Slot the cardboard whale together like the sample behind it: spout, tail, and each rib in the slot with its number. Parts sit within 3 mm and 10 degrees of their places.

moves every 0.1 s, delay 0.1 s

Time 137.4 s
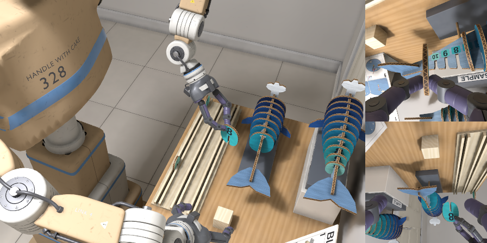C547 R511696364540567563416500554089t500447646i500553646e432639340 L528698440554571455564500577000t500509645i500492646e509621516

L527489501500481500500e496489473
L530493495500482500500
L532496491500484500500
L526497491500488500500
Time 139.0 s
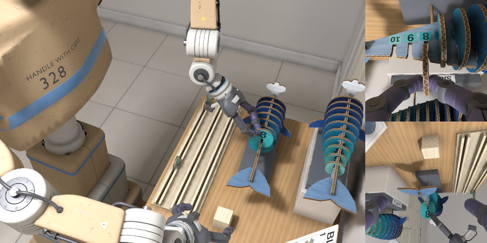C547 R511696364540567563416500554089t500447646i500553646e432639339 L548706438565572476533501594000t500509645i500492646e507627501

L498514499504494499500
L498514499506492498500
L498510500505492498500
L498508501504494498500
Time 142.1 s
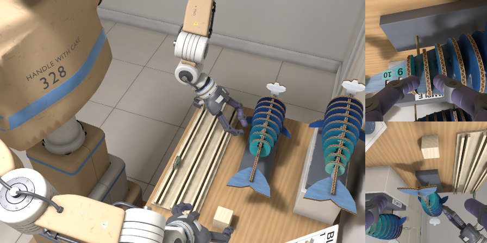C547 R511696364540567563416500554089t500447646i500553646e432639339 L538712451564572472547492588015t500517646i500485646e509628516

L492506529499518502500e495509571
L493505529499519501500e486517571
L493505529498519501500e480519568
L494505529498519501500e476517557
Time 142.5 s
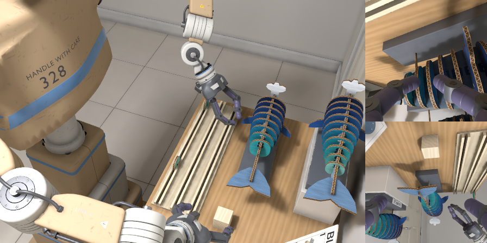C547 R511696365540567563416500554089t500447646i500553646e432639340 L535715463553573457569494572015t500516646i500485646e504633546

L495505529498519500500e477507546
L494506529499519500500e478503538
L493505528499519500500e479504530
L492506529499519501500e481502525
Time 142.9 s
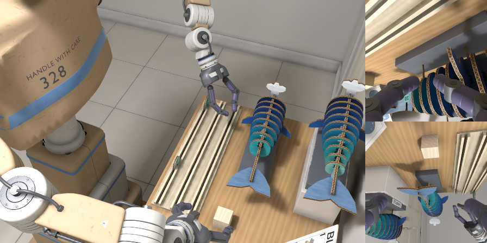C547 R511696365540567563416500554089t500447646i500553646e432639340 L532717475538573443586495551015t500516646i500485646e493635563

L493507528499518501500e485501518
L493506527499518501500
L493506528500519501500
L493505527500519501500
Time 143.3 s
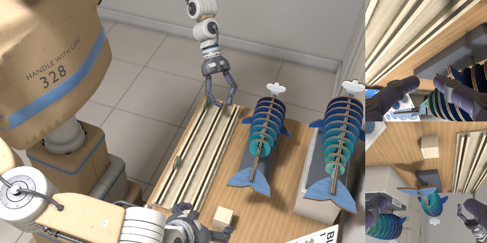C547 R511696365540567563416500554089t500447646i500553646e432639340 L528721486521572434596497527015t500516646i500485646e487635570

L493506527499518501500
L493506527499518501500
L492506527500518501500
L492506527500519501500
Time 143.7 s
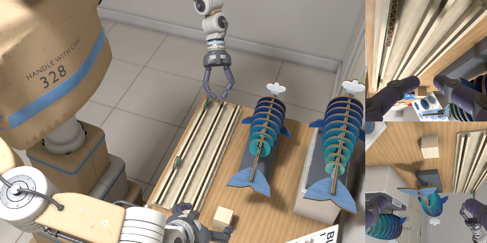C547 R511696365540567563416500554089t500447646i500553646e432639340 L525724498501571430600498500015t500516646i500485646e487635571

L493505526500518501500e510505490
L494505524500518501500e510508487
L493505522500516501500e513506485
L494503516500512501500
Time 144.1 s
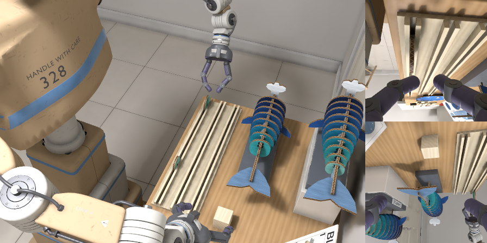C547 R511696365540567563416500554089t500447646i500553646e432639340 L522727509482571432597499474015t500516646i500485646e490637567

L496501511500508501500
hold
L498498501500501500500
hold
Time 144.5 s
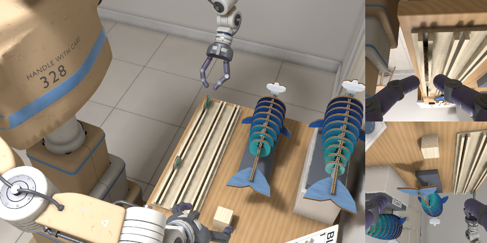C547 R511696365540567563416500554089t500447646i500553646e432639340 L521728514475570434594500465015t500516646i500485646e492637564

hold
L499499499
hold
L498501496
L495507491
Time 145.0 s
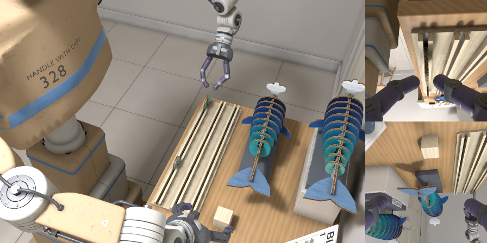C547 R511696365540567563416500554089t500447646i500553646e432639340 L521728514475570434594500465015t500516646i500485646e492637564

L494511488
L494511487
L495509490t500495500i500504500
L496504494
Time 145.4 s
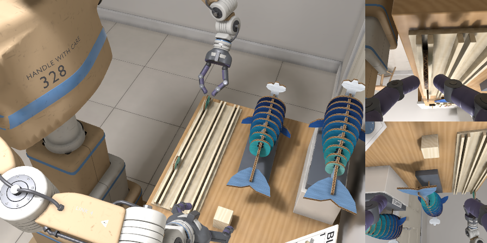C547 R511696365540567563416500554089t500447646i500553646e432639340 L519733509474570434593500464015t500516646i500485646e493641562

L497501497t500495500i500504500
Lt500495500i500504500
Lt500495500i500504500
Lt500495500i500504500
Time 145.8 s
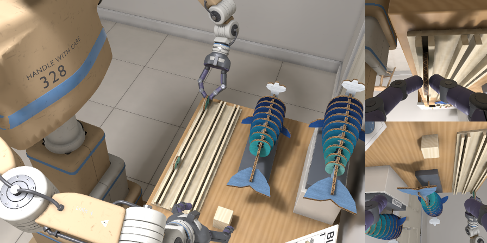C547 R511696365540567563416500554089t500447646i500553646e432639340 L518734508475570434594500465004t500510646i500489646e493641562

Lt500498498i500504498
Lt500493496i500512494
Lt500489494i500518491
L498498498t500488494i500518491
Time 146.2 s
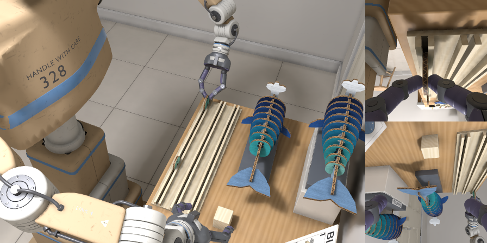C547 R511696365540567563416500554089t500447646i500553646e432639340 L519734508475570434594500465001t500509646i500491646e493641562

Lt500488494
hold
hold
L499490500
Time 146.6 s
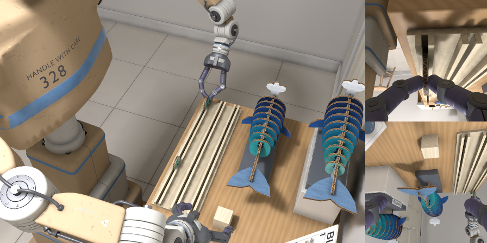C547 R511696365540567563416500554089t500447646i500553646e432639340 L518734507475570434594500465001t500508645i500491646e493641562

L499482498
L499481490500495500500
L501483481500489500500
L502484474500485500500
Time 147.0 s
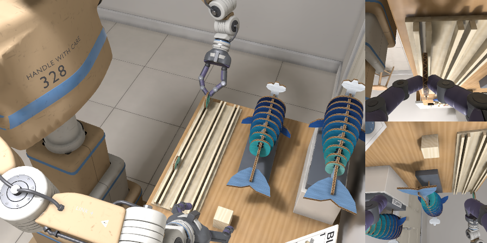C547 R511696365540567563416500554089t500447646i500553646e432639340 L519728504478571433595500470001t500508645i500491646e491638566

L502485470500483500500
L502485469499482500500
L503484468499481500500
L503485469500481500500
